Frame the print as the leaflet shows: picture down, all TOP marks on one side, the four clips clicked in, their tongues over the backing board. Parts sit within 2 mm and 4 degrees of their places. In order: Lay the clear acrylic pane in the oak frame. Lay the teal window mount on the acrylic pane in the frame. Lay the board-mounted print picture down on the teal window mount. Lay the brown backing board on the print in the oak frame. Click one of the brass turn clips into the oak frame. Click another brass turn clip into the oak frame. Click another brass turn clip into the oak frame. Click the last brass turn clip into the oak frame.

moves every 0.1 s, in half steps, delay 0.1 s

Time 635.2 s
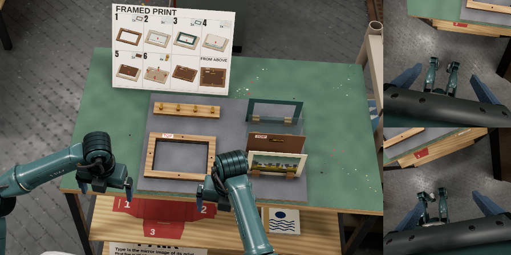C554 R526804405500600499598500481110e543771335 L452810421499600500598501480110e386789406

hold
R500496500 L500496500
R500488500e500488500 L500488500e500488500
R500476500e500474500 L500476500e498474501
R500464500e502462499 L500464500e498464501
R500456500e500458500 L500456500e500458500
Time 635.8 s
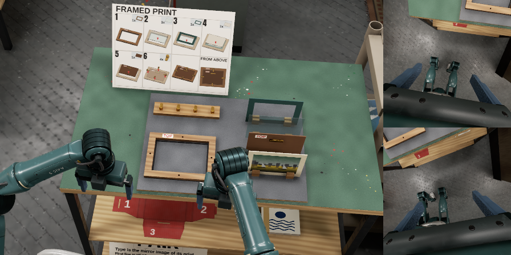C554 R526800405500600499598500481110e543768335 L452806421499600500598501480110e387786406

R500446500e496454501 L500448500e503452497
R500448500e496454501 L500448500e503452497
R499454498e500456500 L500454500e502456499
R500460500e500458500 L500458500e500458500
R500458500e500458500 L500458500e500458500
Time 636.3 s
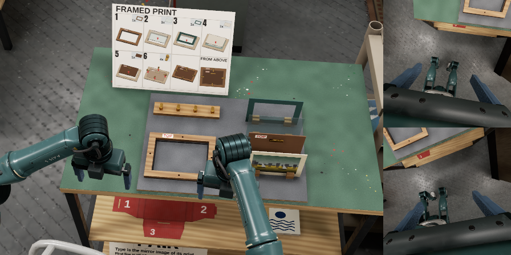C554 R526786405500600499598500481110e542754336 L452792421499600500598501480110e387772406

R500458500e500458500 L500458500e500458500
R500458500e500458500 L500458500e500458500
R500458500e500458500 L500458500e500458500
R500458500e500458500 L500458500e500458500
R500460500e500458500 L500460500e500458500
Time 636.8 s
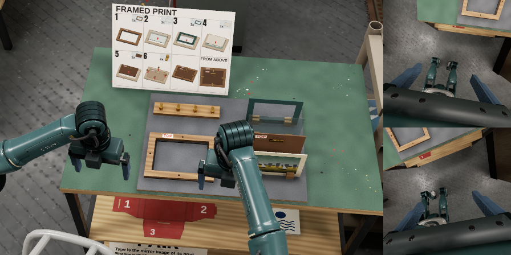C554 R526775405500600499598500481110e542745336 L452782421499600500598501480110e387762406

R500460500e500460500 L500460500e500458500
R500462500e500460500 L500462500e500460500
R500460500e500460500 L500460500e500460500
R500460500e501460502 L500460500e500460500
R500464500e503460500 L500464500e498462501
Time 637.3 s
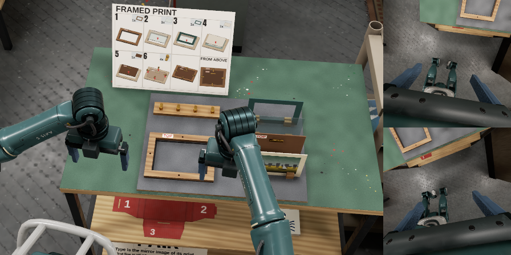C554 R526764405500600499598500481110e542734336 L452771421499600500598501480110e387751406

R500472500e506462498 L500472500e495466504
R500482500e504474499 L500484500e495478504
L500494500
hold
hold
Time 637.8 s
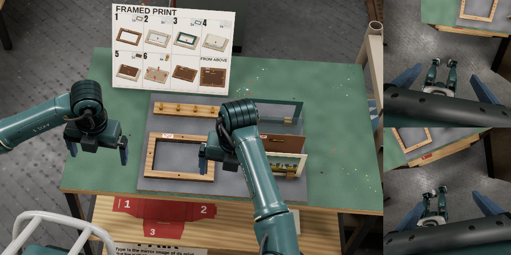C554 R526759405500600499598500481110e543726335 L452766421499600500598501480110e386744406

hold
hold
B503498505
B510493517
B520487532
B529482545
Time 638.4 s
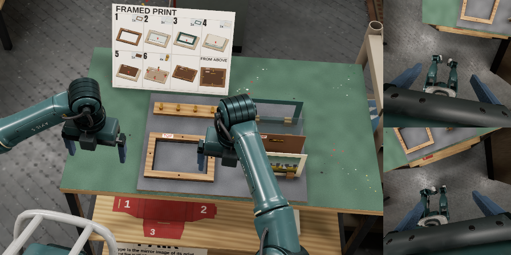C554 R525759412500600500599500486110e545726344 L450765424500600500599500485110e386744407

B536477556
B541474564
B544473571
B547472574
B547472574
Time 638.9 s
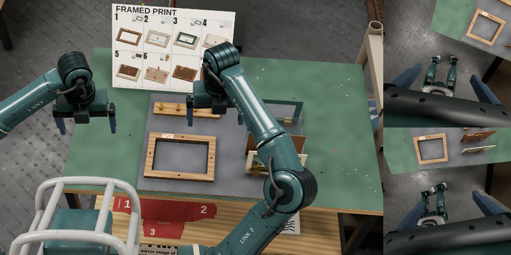C554 R518759446500600499600500507110e552726378 L443766442499600500600501506110e383744411

B546472572
R500500500 B542474567
B537477559
B530481548
B522486536
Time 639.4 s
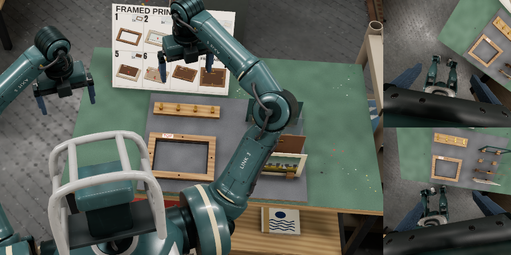C554 R499759485501600499594500533110e549726433 L427766462500600499595500532110e378744416

B514491522
B505497509
hold
hold
hold
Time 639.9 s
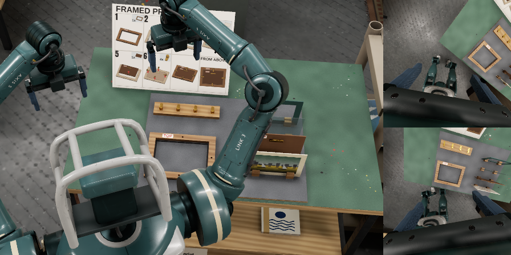C554 R495759489501600500593500537110e547726440 L424765463500600500593500536110e377744416

hold
hold
hold
hold
R501500502
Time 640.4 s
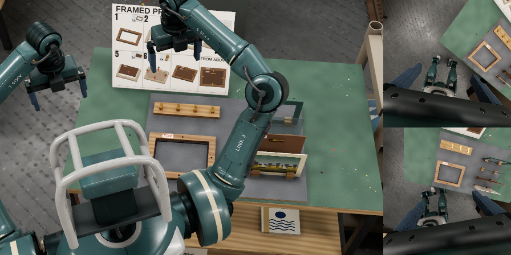C554 R495759490501600500593500537110e547726440 L424766463500600500593501536110e377744416

R508498503500504500500
R521494506503510500500
R536492508506518500500
R552490511508524501500e526500478
R567488513508530501500e530502471
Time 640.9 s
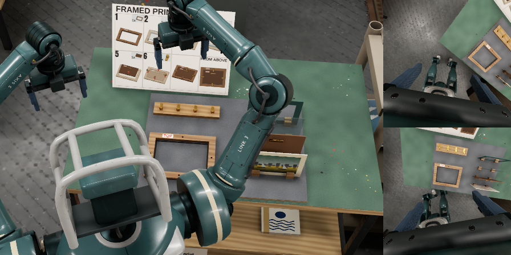C554 R502758492500600503597499525110e551727438 L424766463500600500593501536110e377744416

R580486513510536502500e538504467
R594488511511542504500e544510465
R607490508510546505500e548514461
R617496504510550505500e551520458
R625504501508554506500e556526457
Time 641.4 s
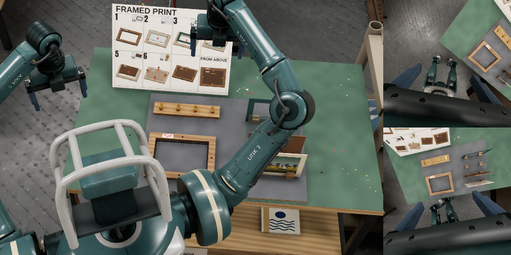C554 R528755495500599513599502485110e563730428 L424766463500600500593500536110e377744416

R628514495508558509500e556532457
R630526491505558512500e557540459
R629540487502558511500e557548462
R624554485499558514500e553556467
R613566484496558514500e549562471
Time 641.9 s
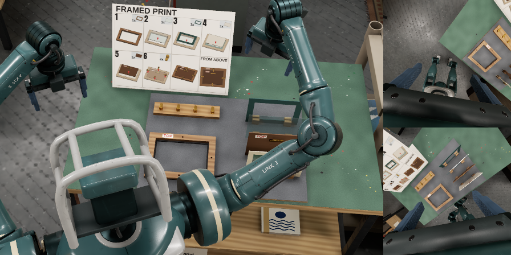C554 R562763493496598517576514437110e579742417 L425766463500600500593500536110e377744416

R602578486493556514500e546566476
R586588489491552513500e542570485
R569598494491548513500e537574494
R552602500488544513500e530574504
R534602505485538510500e521568509
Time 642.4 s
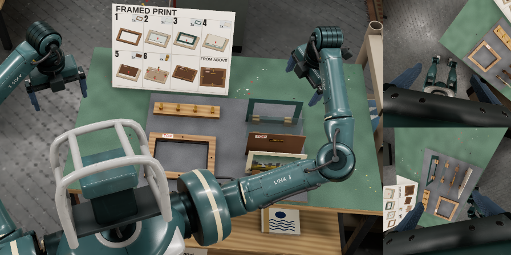C554 R584787491490599513537516408110e589762414 L425766463500600500593500536110e377744416

R518598511485534507500e516566518
R503592516485530505500e511564525
R493584522487526503500e505558530
R483574526489522499500e500550534
R477564528490520498500e497544537
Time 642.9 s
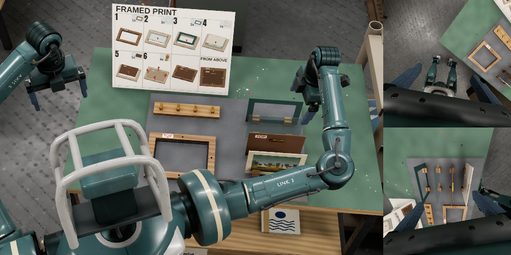C554 R585809495487599505512507401110e592775419 L425766463500600500593501536110e377744416

R472552529492516497500e495538536
R471544530493514492500e491528539
R470534529495512491500e490518535
R473526526496510493500e491512532
R476520524498508491500e488510529
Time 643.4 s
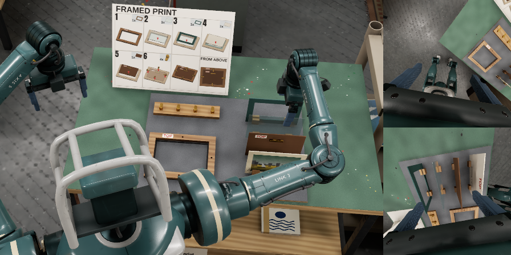C554 R577821503494600500497500400110e589784431 L424766463500600500593501536110e377744416

R478514524499506493500
R482510519499506493500
R486506515500504494500
R489504509502502496500
R494502505500502497500
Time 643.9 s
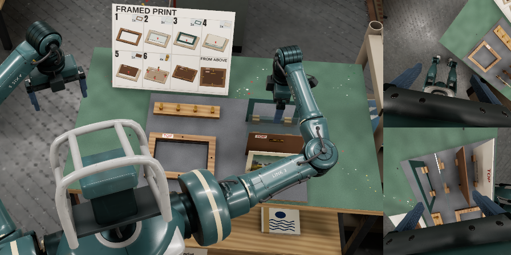C554 R572824508499600500493500400110e587786436 L424766463500600500593501536110e377744416

R498500504
hold
R500500500
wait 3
R500506500500500500460
R500516500500500500460
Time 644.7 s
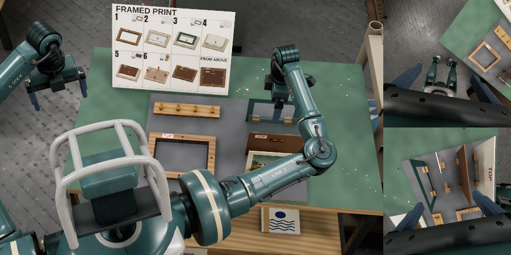C554 R572824508500600500492500400110e587786437 L425766463500600500593501536110e377744416

R498530501500500500460
R497540503502500499460
R497546503502500499460
R497548503500500500460
R500544503500500500460
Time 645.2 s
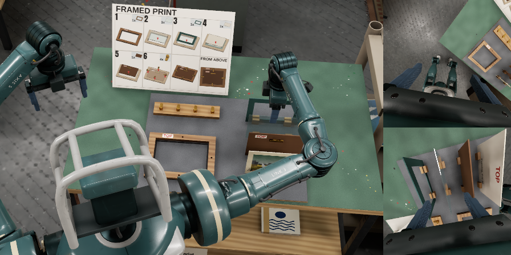C554 R571832509500600500492500400070e587787436 L425766463500600500593501536110e377744416

R498538504
R498528501
R498516501
R500506500
R500502500
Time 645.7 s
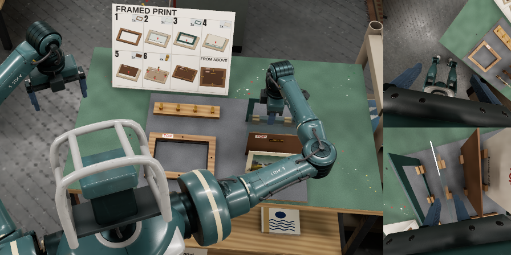C554 R571841509500600500492500400030e587787436 L424766463500600500593501536110e377744416

hold
R500500500500500500470
hold
hold
hold
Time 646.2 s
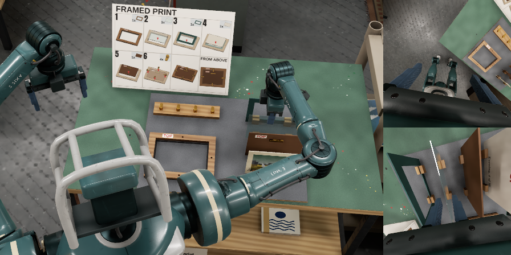C554 R571842509500600500492500400019e587787436 L424766463500600500593501536110e377744416

hold
hold
hold
hold
R500488500
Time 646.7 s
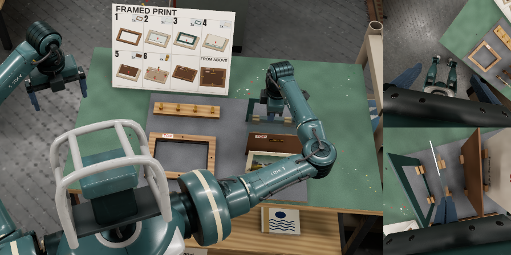C554 R571842509500600500492500400001e587787436 L425766463500600500593501536110e377744416

R500474500
R494456500
R484444500
R456452501
R426468500
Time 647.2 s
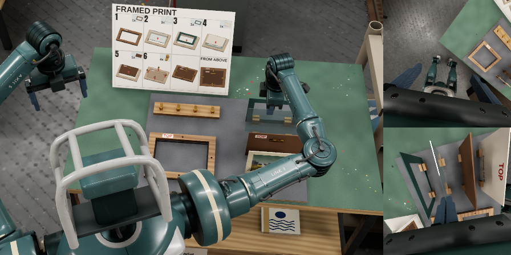C554 R568832509500600500492500400001e587787436 L425766463500600500593501536110e377744416

R403484502
R391490502
R388496499497500500500
R388496493494498500500
R390498486493496501500e461510552
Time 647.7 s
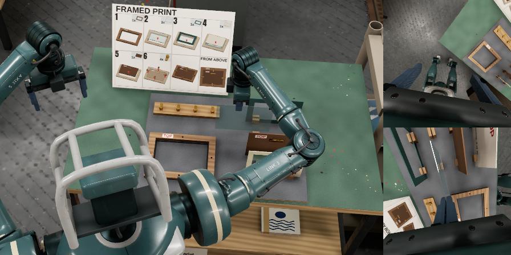C554 R541828509501600499492499400001e581790446 L425766463500600500593501536110e377744416

R393502477487492500500e460510548
R396506466482490500500e452510552
R400510457479488500500e451510548
R400512449474486501500e451496545
R403516443472484501500e450484543
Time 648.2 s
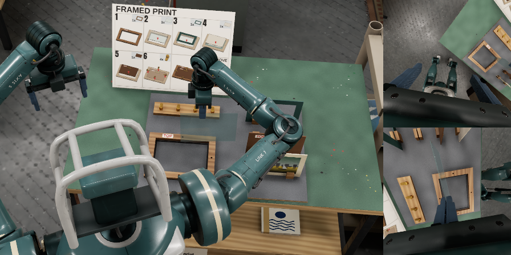C554 R510830498502598482502482402001e566793462 L425765463500600500593501536110e377744416

R410518448474486501500e452484539
R421522457477488501500e449484536
R446524478486494502500
R471524494
R489518499
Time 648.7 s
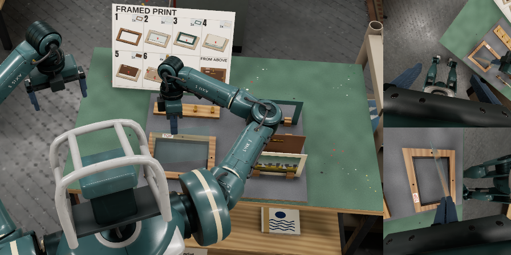C554 R493835489504594466510466407001e556790469 L424766463500600500593501536110e377744416

R496506501
hold
hold
R502506499
R502510496
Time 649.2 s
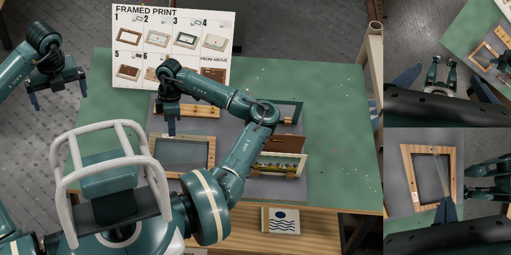C554 R492837489503594466510466407001e555791470 L424766463500600500593501536110e377744416

R499514496
R499516496
R500518497
R502516499500502500500
R503510492500510500500
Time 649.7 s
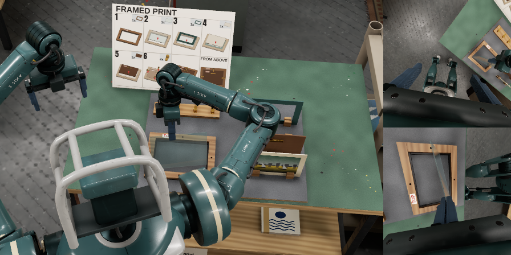C554 R492841488503594466510466407001e556792469 L424766463500600500593501536110e377744416

R505504485500520500500
R504502483500522500500
R504500486500520500500
R504500489500514500500
R502500493500508500500
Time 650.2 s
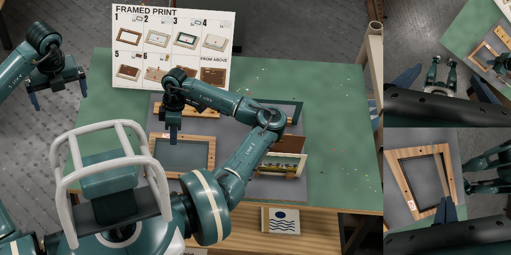C554 R493842485498594466495466406001e560793467 L425766463500600500593501536110e377744416

hold
R500500500500502500540
R500500500500500500540
R502500499500500500539
hold
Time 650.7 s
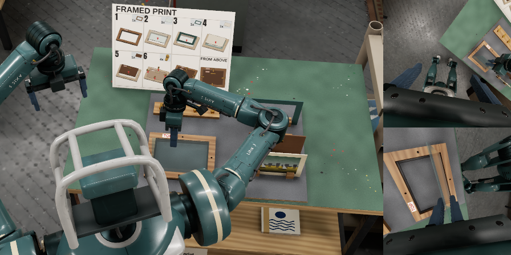C554 R494842484497594467493466406023e561793466 L424766463500600500593501536110e377744416

R500500500
hold
hold
hold
R500502503
R502512517
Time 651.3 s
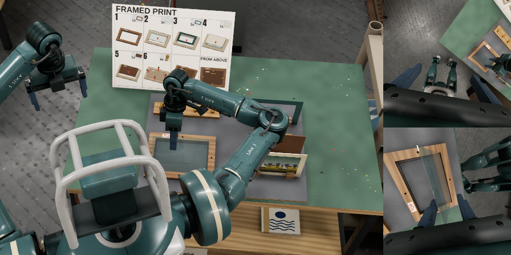C554 R494842484497594466492466406044e561793466 L425766463500600500593501536110e377744416

R505526533
R505538543
R505546546
R504552541
R503552534502500499500
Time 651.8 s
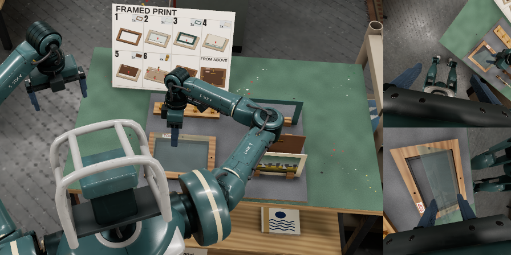C554 R494850492497594466492466406044e558796468 L425766463500600500593501536110e377744416

R502546524
R503540516
R501534510
R501526507
R501514507
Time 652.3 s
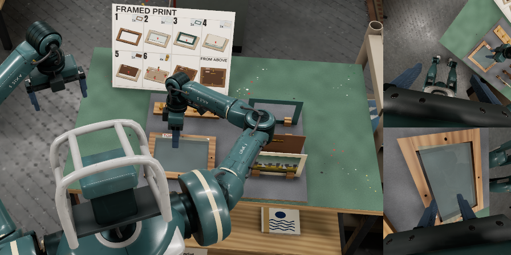C554 R495863499497594466492466406044e554800469 L425766463500600500593501536110e377744416

R502504509
R499500508
R499498508
hold
hold
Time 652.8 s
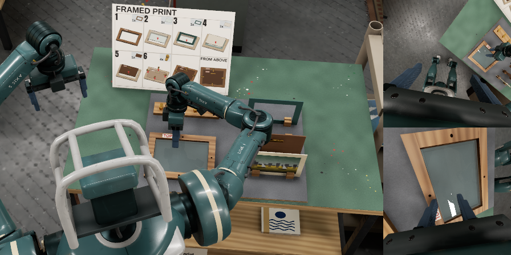C554 R495864501497594466492466406044e552801470 L424766463500600500593501536110e377744416

R501500502
hold
R500500500
hold
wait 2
R505486503503500500486
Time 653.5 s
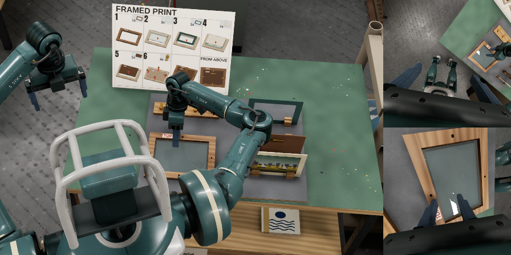C554 R495864501497594466492466406044e552801470 L425766463500600500593501536110e377744416

R515468505504500499500e515480495
R533450511507500499500e526470491
R550440518510500499500
R568442523510500499500
R582448527510500499500
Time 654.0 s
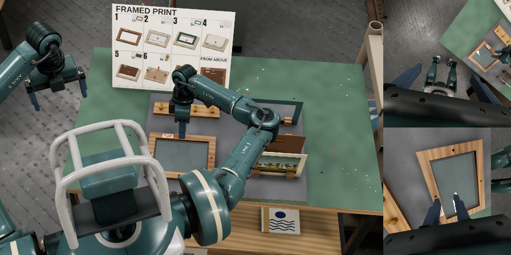C554 R502854504498596472492471404030e558795468 L424766463500600500593501536110e377744416

R586452529510500499500
R586452529510500499500
R587452528511500498500
R589456529511500498500
R591462529510500499500
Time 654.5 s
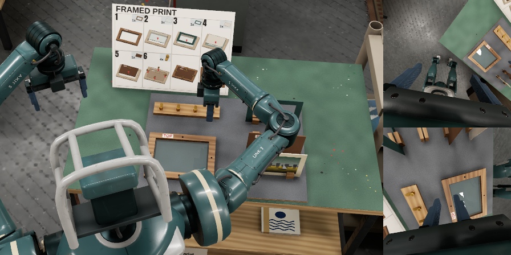C554 R524840512498598482492482402030e569790460 L424766463500600500593500536110e377744416

R591470529510500499500
R593478528511500498500
R596484528511500498500
R599492528511500498500
R599498528511500498500
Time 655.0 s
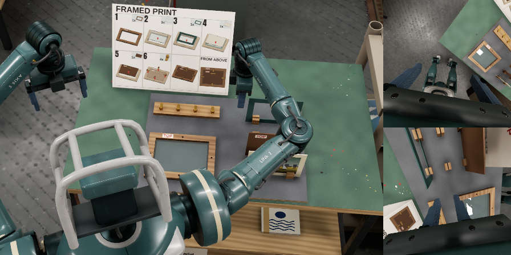C554 R549833520499600491492491401030e575788454 L424766463500600500593500536110e377744416

R586502526511500498500
R571502521509500498500
R549500513506500498500
R529500509
R514500504
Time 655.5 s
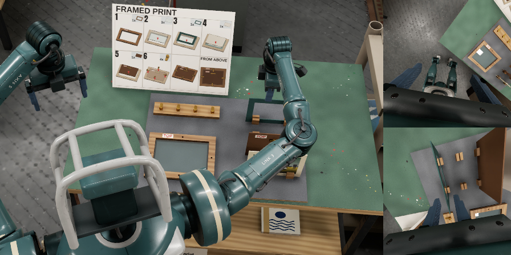C554 R570833526500600500492500400030e577787452 L425766463500600500593501536110e377744416

hold
hold
R500500500
R500502500
R500508500
R498516501
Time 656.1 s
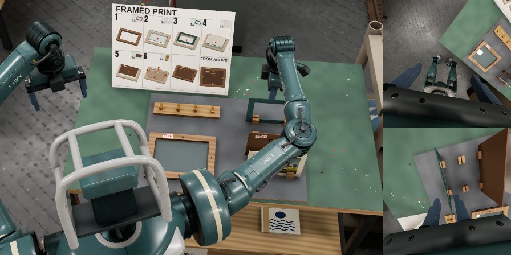C554 R572833527501600500492500400030e577788452 L424766463500600500593501536110e377744416

R498530501
R498540501
R500534500
R500522500
R500510500503500500500
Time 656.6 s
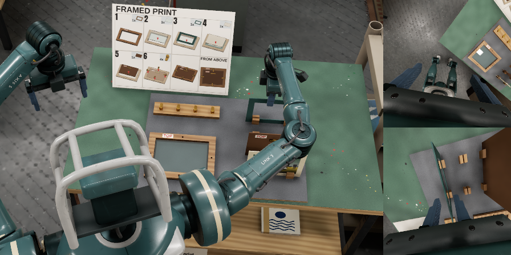C554 R572841527501600500492500400030e577789452 L425766463500600500593501536110e377744416

hold
hold
R500500500500500500470
hold
hold
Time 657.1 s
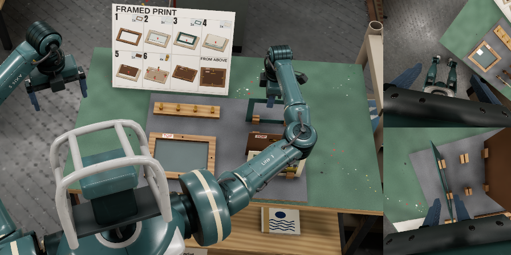C554 R572842527500600501492501400027e577789451 L425766463500600500593501536110e377744416

hold
hold
hold
hold
hold
R500490500e498490501 Le500498500
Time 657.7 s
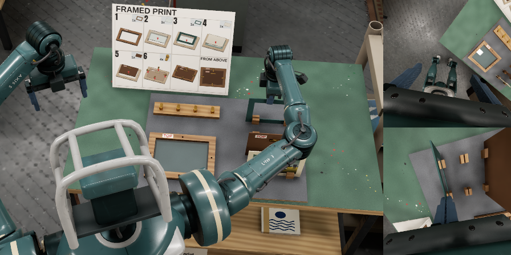C554 R572842527501600501492501400001e577789451 L425766463500600500593501536110e377744416

R498476501
R497458500
R487446498
R464452492498500501500
R437468486
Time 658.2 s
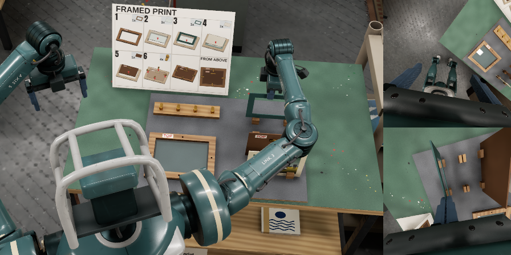C554 R571833527501600501492501400001e577787451 L425766463500600500593501536110e377744416

R414482480
R401490477
R397494473
R397496470497498500500
R399500463492496499500
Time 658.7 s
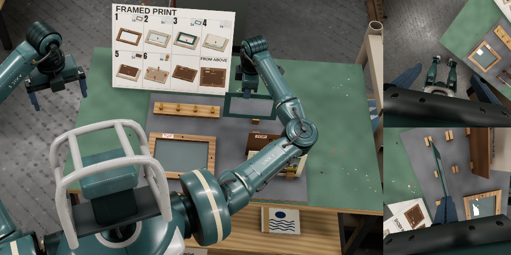C554 R546828520501600501492501400001e576787453 L424766463500600500593501536110e377744416

R401504459487494500500
R403506452486492502500e477496525 Le501500502
R408506445483492502500
R411508440480490501500
R411512437477488501500
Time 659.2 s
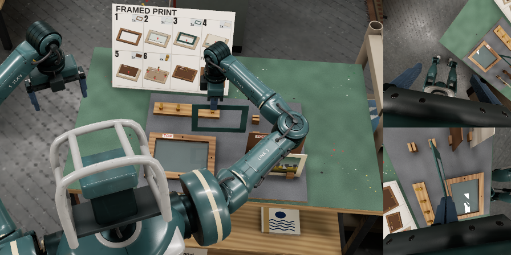C554 R522829508501600490497490401001e571786458 L425766463499600500593501536110e377744416

R411512437477486501500
R414512437477488501500
R419516443479490500500
R430522455484492500500
R452526475490494501500
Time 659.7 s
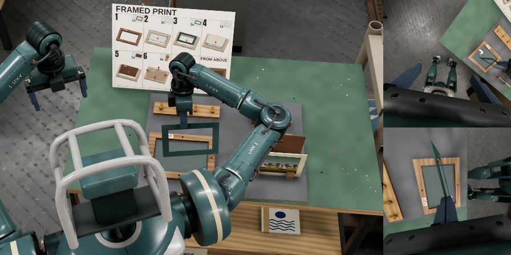C554 R497833490504595469509469405001e558790468 L424766463500600500593501536110e377744416

R474524494
R490514501
hold
R500500500
Re500494500
